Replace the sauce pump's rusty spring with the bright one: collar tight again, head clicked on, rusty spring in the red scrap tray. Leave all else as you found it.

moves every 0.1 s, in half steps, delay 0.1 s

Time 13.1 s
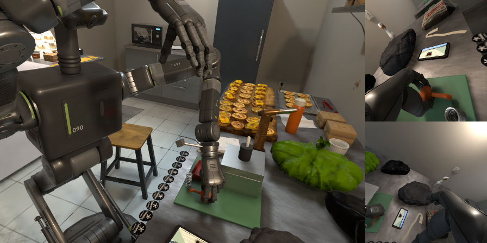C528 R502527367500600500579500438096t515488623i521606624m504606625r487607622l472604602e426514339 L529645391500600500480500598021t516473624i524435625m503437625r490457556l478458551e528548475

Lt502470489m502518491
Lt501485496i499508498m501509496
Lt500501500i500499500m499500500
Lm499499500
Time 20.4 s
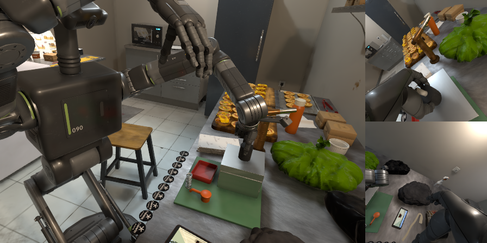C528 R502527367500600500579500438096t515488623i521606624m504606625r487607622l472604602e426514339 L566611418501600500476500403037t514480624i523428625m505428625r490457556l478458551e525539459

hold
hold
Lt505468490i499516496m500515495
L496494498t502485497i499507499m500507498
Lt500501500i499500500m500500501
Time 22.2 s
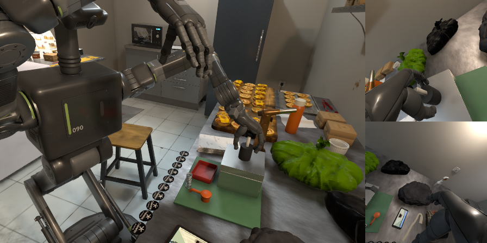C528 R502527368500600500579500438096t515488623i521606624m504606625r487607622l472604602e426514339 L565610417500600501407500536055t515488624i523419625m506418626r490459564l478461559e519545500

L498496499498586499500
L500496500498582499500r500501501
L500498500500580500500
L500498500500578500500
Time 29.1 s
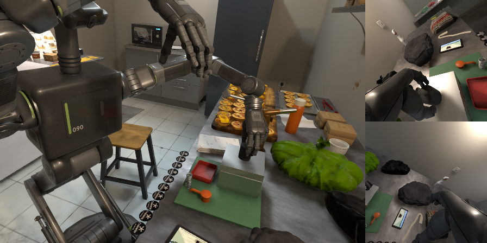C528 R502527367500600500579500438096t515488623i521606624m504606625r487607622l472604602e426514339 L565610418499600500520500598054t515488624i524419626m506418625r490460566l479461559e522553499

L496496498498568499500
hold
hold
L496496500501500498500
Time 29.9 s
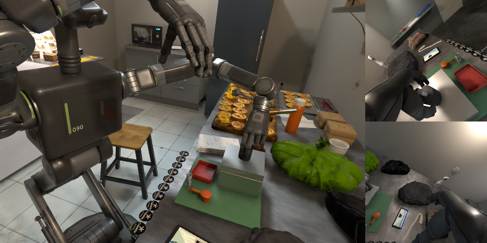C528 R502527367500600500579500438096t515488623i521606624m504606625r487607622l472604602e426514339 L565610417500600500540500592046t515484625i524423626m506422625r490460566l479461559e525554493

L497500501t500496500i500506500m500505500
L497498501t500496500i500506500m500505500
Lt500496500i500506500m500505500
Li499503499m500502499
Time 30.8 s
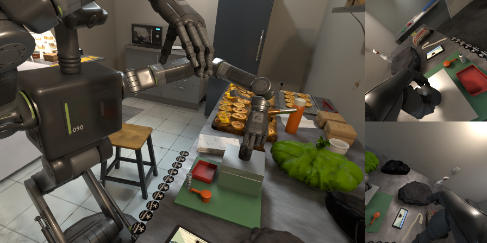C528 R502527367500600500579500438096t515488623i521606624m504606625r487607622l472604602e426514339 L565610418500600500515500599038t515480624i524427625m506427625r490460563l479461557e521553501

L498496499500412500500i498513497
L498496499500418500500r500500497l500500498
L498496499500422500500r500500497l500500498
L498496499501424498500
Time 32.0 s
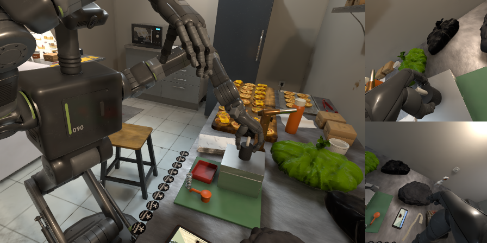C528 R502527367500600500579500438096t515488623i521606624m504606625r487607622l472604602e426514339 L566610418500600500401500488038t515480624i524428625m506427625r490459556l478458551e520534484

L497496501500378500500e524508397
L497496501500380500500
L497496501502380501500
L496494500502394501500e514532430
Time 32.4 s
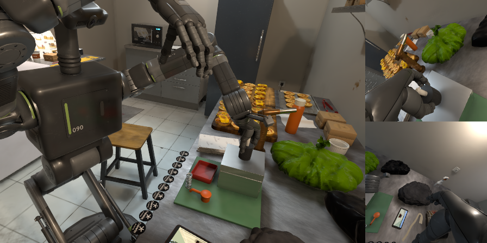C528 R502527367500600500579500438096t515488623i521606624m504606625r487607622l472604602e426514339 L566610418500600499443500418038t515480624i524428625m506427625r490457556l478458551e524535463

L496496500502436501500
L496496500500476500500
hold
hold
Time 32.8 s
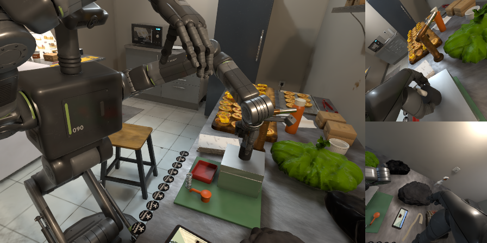C528 R502527368500600500579500438096t515488623i521606624m504606625r487607622l472604602e426514339 L565610418500600500478500402038t515480624i524428625m506427625r490457556l478458551e525539459

Lt502480495i499510498m499509497
L498494499t500491498i499505499m500504499
Lt499500500i500499500m500499500
L498494499500508500500t500501500
L498496499498546499500t500502500i500498500m500498500
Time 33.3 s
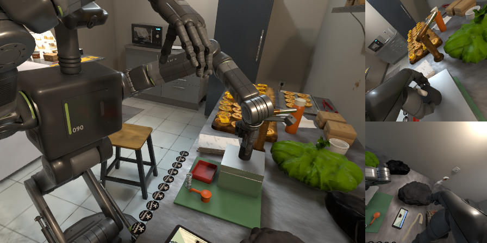C528 R502527367500600500579500438096t515488623i521606624m504606625r487607622l472604602e426514339 L565610418499600500478500403040t515482624i524426625m506426625r490457556l478458551e525539459

L497496501498588499500t500502500i500498500m500498500
L497496501501614498500t500504500i500497500m500496500e491486589
L497498501501622498500t500506500i500494500m500493500r500502504l500501504
L496498498500620500500t500504500m500495500r500501504l500501503
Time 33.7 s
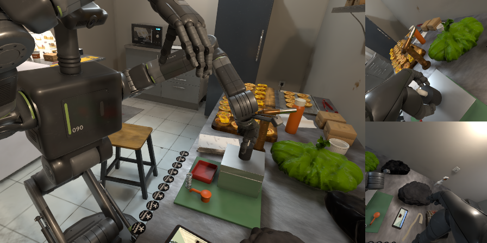C528 R502527367500600500579500438096t515488623i521606624m504606625r487607622l472604602e426514339 L566610418500600500426500433046t515485624i524424625m506423625r490457556l478458551e523536474

L496498498500618500500r500502507l501502506
L496498500500620500500l500500503
L497498501500616500500i499499500r500500504l500500503e480554611
L497496501498606499500r500500502l500500502e477542586
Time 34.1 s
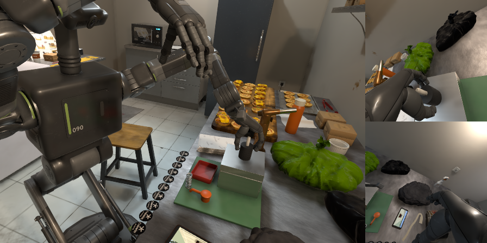C528 R502527367500600500579500438096t515488623i521606624m504606625r487607622l472604602e426514339 L565610417500600501400500510054t515488624i524419625m506419625r490459563l478460556e520543496

L497498501498594499500r500500502e476516557
L498496499498586499500
L500496500500582500500r500500502l500500501
L500498500500578500500
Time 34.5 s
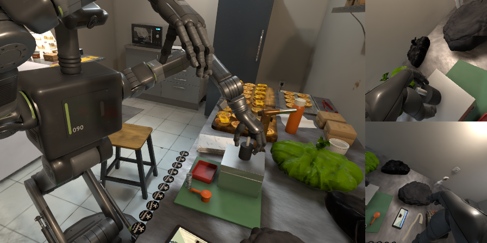C528 R502527367500600500579500438096t515488623i521606624m504606625r487607622l472604602e426514339 L565610417500600500427500568054t515488624i523419625m506419625r490459565l478460558e516547505

L500498500500578500500
L498496499498580499500
L497498501500582500500l501501501
L496498500500586500500
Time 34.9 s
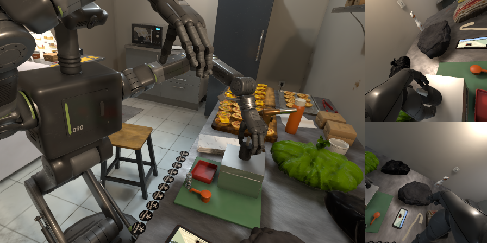C528 R502527368500600500579500438096t515488623i521606624m504606625r487607622l472604602e426514339 L566610417500600500473500596054t515488624i523419625m506419625r490459566l478460559e519552504

L496498498500596500500
L496496498498598499500
L497496497498568499500
hold
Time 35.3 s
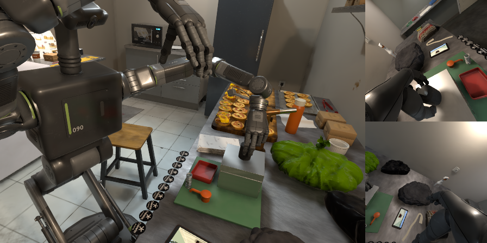C528 R502527367500600500579500438096t515488623i521606624m504606625r487607622l472604602e426514339 L566610417500600500535500594054t515488624i523419625m506419625r490459566l479461560e525554493

hold
L495496502500500500500
hold
hold
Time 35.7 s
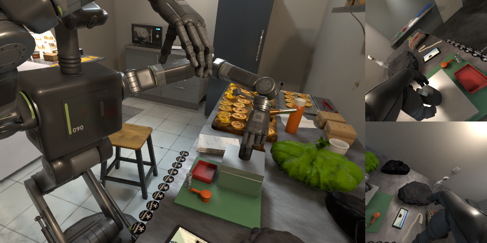C528 R502527368500600500579500438096t515488623i521606624m504606625r487607622l472604602e426514339 L565609418499600500540501591054t515488624i523419625m506419625r490459566l479461560e525554493

L498500499t500495500i500505500m500505500
L498500499
Lt500495500i500505500m500505500
L497498501t500496500i500505500m500505500
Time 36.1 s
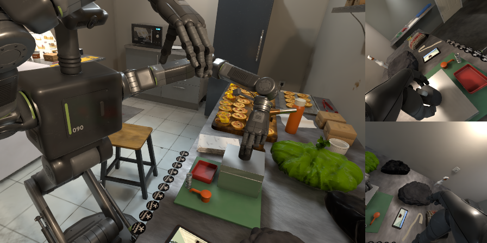C528 R502527367500600500579500438096t515488623i521606624m504606625r487607622l472604602e426514339 L565610417499600500540500591045t515484624i523423625m506424625r490459566l479461560e525554492

Lt500496500i500505500m500505500
Lt500496500i500505500m500505500
Lt499500500i500501500m500501500
L498498499501494498500t500492498i500504499m500504498r500500499l500500499
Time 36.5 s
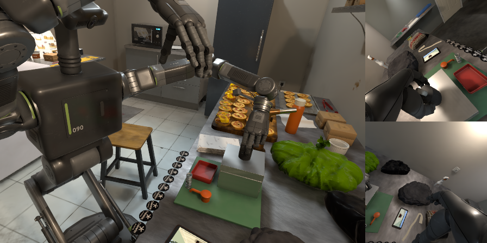C528 R502527367500600500579500438096t515488623i521606624m504606625r487607622l472604602e426514339 L565610417499600500540500592040t515482625i524427626m506427626r490459566l479461560e525554493

L497498501501458498500t501483496i499507498m500508497r500500497l500500497
L497496501501420498500t502478495i499510498m500510497l501500497
L497496501500404500500r500500497
L497496501500408500500t502479496i499511498m500511497r500500497l501499497
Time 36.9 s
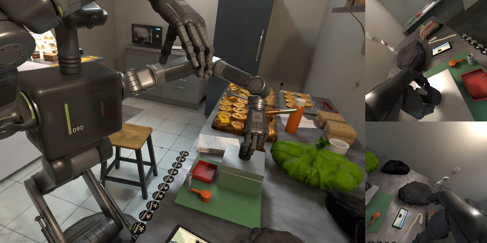C528 R502527368500600500579500438096t515488623i521606624m504606625r487607622l472604602e426514339 L566610418500600501498499600037t515479624i524427625m506427625r490459563l479461557e521553502

L498496499498414499500i499512498
L496496498498420499500r500500497
L496496498500422500500t502480495r500500497l500500498
L498496499500424500500
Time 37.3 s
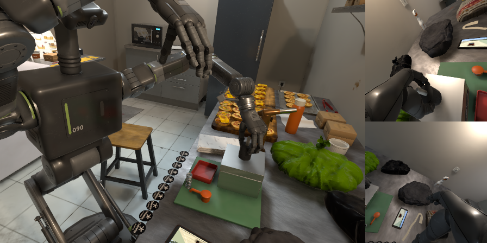C528 R502527367500600500579500438096t515488623i521606624m504606625r487607622l472604602e426514339 L565610418500600500445500584037t514480624i524428625m507427625r490459560l479460554e516546505

L498496499500422500500t503479495r500499497l500500498e494450474
L496496498500420500500e505476472
L498496499500418500500e517500470
L498496499500406500500t504479495r499499498l500499499e523494451
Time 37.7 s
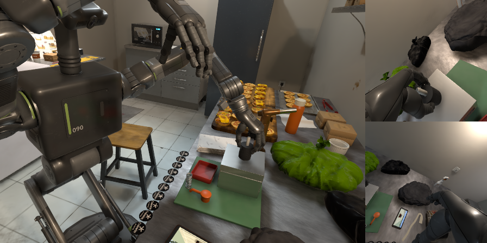C528 R502527367500600500579500438096t515488623i521606624m504606625r487607622l472604602e426514339 L565610418500600500410500543037t515480624i525428625m507427625r491459557l479460552e517540500

L498496499500394500500
L496496498502384501500
L496496498500378500500
L499496497500378500500r500499499l500499499e522496390
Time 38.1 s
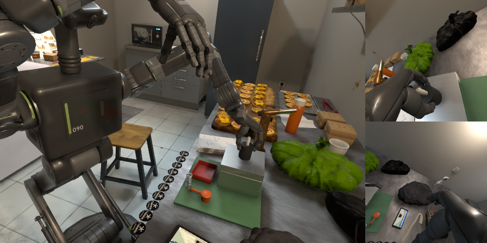C528 R502527367500600500579500438096t515488623i521606624m504606625r487607622l472604602e426514339 L565610418500600500409500458037t516480624i525428625m507428625r490458556l478459551e521533481

L498496499500378500500
L498496499500378500500e519522404
L498496499500380500500
L498496499500412500500e513530443
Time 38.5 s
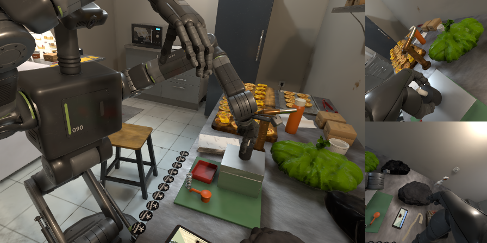C528 R502527367500600500579500438096t515488623i521606624m504606625r487607622l472604602e426514339 L565610418501600500468500405037t515480624i524428625m506428625r490457555l478458550e524536462

L498496499499458502500
L498496499499488502500
hold
hold
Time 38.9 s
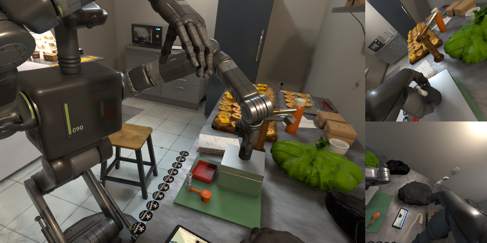C528 R502527368500600500579500438096t515488623i521606624m504606625r487607622l472604602e426514339 L565610418500600500478500402037t515480624i524428625m506428625r490457555l478458550e525539459

Lt502486497i498507498m500507498
L498494499t500497500i500502500m500502500
Lt500501500i500499500m500499500
L498496499500508500500t500501500i500499500m500499500
L498496499500546500500t500501500i500498500m500498500
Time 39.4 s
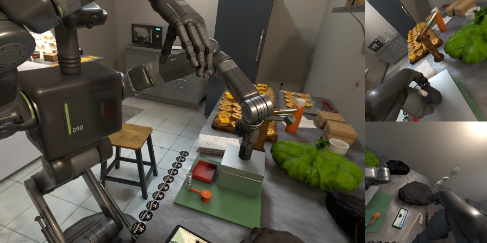C528 R502527367500600500579500438096t515488623i521606624m504606625r487607622l472604602e426514339 L566609417500600500473500404041t515482625i524426626m506426626r490457555l478458550e525539459

L498496499500588500500t500502500i500498500m500498500
L496496500500614500500t500507500i500493500m500493500r500501502l500501501e493490590
L495498502500622500500t500507500r500502506l501502505
L496498500498620499500t500504500r500501505l500501504
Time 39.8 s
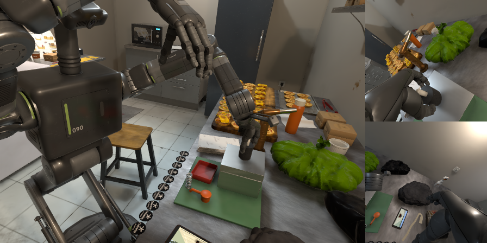C528 R502527367500600500579500438096t515488623i521606624m504606625r487607622l472604602e426514339 L566609418500600500419500441052t515487625i524421626m506420626r490458557l478459552e523536475

L496498498498618499500r500503504l501502504
L496498498500618500500t500499500r500501505l500501504
L497498501500618500500l501501504
L497498501500608500500l500500504
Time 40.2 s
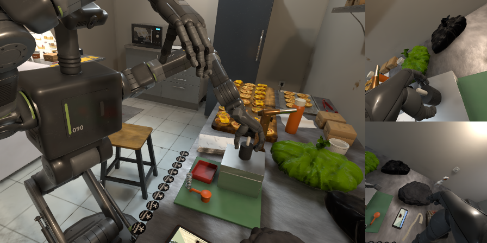C528 R502527367500600500579500438096t515488623i521606624m504606625r487607622l472604602e426514339 L565609417500600500402500520054t515488625i524419626m506418626r490460564l478461558e520543497

L497498501500596500500r500500502e481532561
L498496499498588499500r500500501
L500496500498582499500
L500498500500582500500
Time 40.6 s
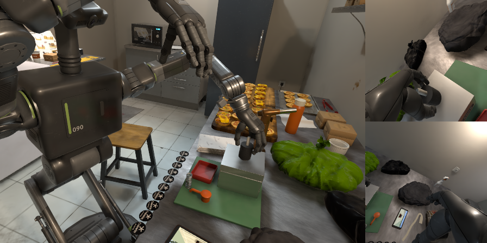C528 R502527367500600500579500438096t515488623i521606624m504606625r487607622l472604602e426514339 L565609417500600500433500574054t515488625i524419626m506418626r490460566l478461560e517549506

L500498500500580500500
L498498499500582500500
L497498501500582500500
L496496500498590499500
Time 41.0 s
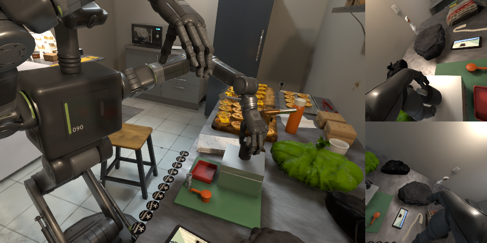C528 R502527367500600500579500438096t515488623i521606624m504606625r487607622l472604602e426514339 L566609418500600501482499598054t515488625i524419626m506418626r490460566l478461560e519553504

L496496498498600499500
L496498498498594499500
L497498497498560499500
L496496498500522500500
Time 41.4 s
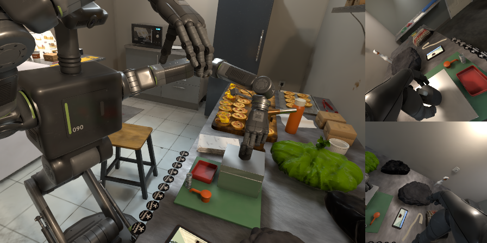C528 R502527367500600500579500438096t515488623i521606624m504606625r487607622l472604602e426514339 L566609417500600499539501592054t515488625i524419626m506418626r490460566l478461560e525555493

hold
hold
L497500501t500499500i499501500m500502500
Lt500495500i499505500m500506500
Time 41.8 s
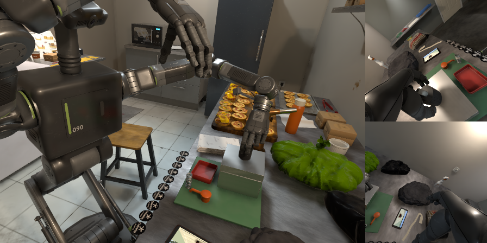C528 R502527368500600500579500438096t515488623i521606624m504606625r487607622l472604602e426514339 L565609418500600500540501592054t515488625i524419626m506419626r490460566l478461560e525554493

hold
Lt500495500i500505500m500506500
L496498500t500496500i500505500m500506500
Lt500496500i500505500m500506500
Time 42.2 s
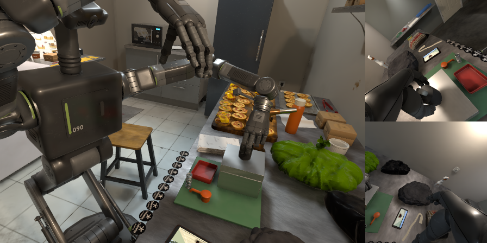C528 R502527367500600500579500438096t515488623i521606624m504606625r487607622l472604602e426514339 L565610417500600500540500592041t515483625i523426626m506426626r490460566l478461560e525555493

Lt500501500i500505500m500501500
L497498501500494500500t501496499i500502499m500503498
L497498501501458498500t501488498i500505499m500507498r500499498l501500498
L499498502501420498500t502479496i499508498m500511497r500500497
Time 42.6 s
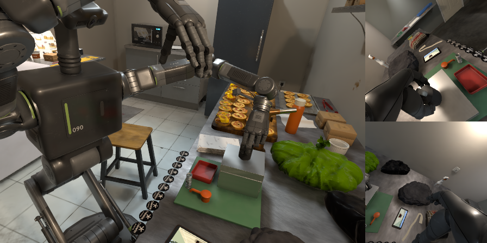C528 R502527367500600500579500438096t515488623i521606624m504606625r487607622l472604602e426514339 L565610417500600500523500597039t515481624i524427625m507427625r490460565l479461559e524554495

L497494501500404500500t502478495i499510498m499512497l501499497e466482561
L497496501500410500500t502478495i499512498m499513496r500500497
L497496501500418500500t502479495r500500497l501500497
L498496499498420499500l500500498
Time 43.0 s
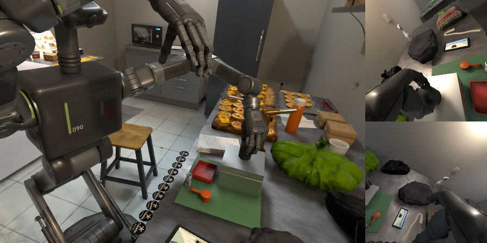C528 R502527368500600500579500438096t515488623i521606624m504606625r487607622l472604602e426514339 L565610418499600500469500595037t515480624i524427625m506427626r490460562l479460556e518550505

L498496499501424498500r500500497l500500498
L496496500501424498500l500500498
L496496500500422500500
L497496501500420500500t503479495i498511497r500499498l500499498e502468468
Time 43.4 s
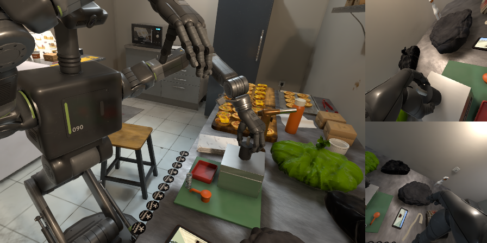C528 R502527367500600500579500438096t515488623i521606624m504606625r487607622l472604602e426514339 L565610417500600499426500567037t514480624i525428626m506427626r490460559l479460554e515541503

L498496499502420501500e516496468
L497496501502408501500e523496451
L497496501500394500500r500499499l500499498
L496496498500384500500
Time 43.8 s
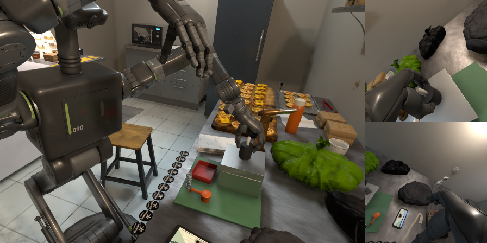C528 R502527368500600500579500438096t515488623i521606624m504606625r487607622l472604602e426514339 L566610418500600500401500511037t516480624i524428625m506428625r490459557l478459552e519537493

L496494498500380500500
L498494499500378500500t501479495r499499499e522492386
L498496499501378498500e524514397
L497496501500378500500
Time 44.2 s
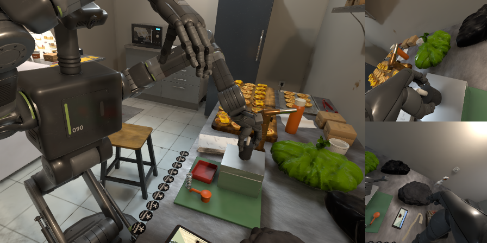C528 R502527367500600500579500438096t515488623i521606624m504606625r487607622l472604602e426514339 L566609418500600500426500433037t515481624i524428625m506428625r490458556l478458551e523534471

L496494500500382500500e515526413
L496496498502408501500e514534441
L496496498502454501500
hold
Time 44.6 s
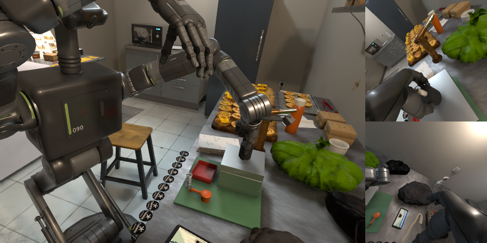C528 R502527367500600500579500438096t515488623i521606624m504606625r487607622l472604602e426514339 L566609418500600501478501402037t514480624i524428625m506428625r490458556l478458551e525539459

hold
hold
Lt502485497i499508499m500508498
L498494499t500496500i500502500m500503500
Lt500501500i500499500m500499500
